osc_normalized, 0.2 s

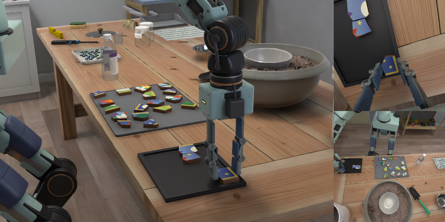R 566 -314 34, 0 0 -100, 98 21 0, 40. Base. Camera 359 -1178 510, 9 93 -37, 99 -11 -3

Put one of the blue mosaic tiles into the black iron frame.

[0.000, 0.000, 0.000, 0.000, 0.000, -0.007, 0.21, 0.000, 0.000, 0.000]
